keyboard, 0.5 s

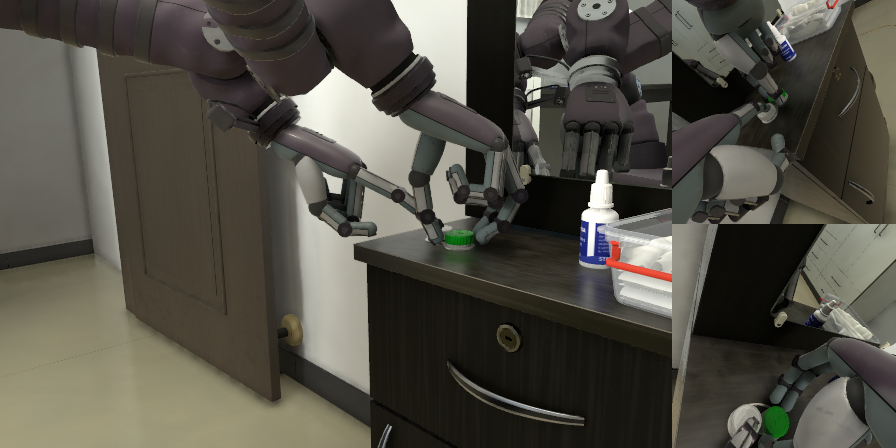R 124 149 629, 3 100 6, 100 -3 3, 32, tips 15 18 140, 23 65 141, 6 65 140, -9 32 70, -23 32 62. L -9 184 687, 6 100 -2, -99 6 13, 0, tips 35 -89 105, 35 -161 107, 5 -32 67, -9 -30 61, -22 -30 56. Camera 789, -1 21 98, 100 4 0

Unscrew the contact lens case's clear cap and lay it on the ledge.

R> x24 thumb 2 29 -8 index -1 -16 -4 middle -1 -14 -5 ring 0 0 -3 little 0 0 -2 L> index 0 1 0
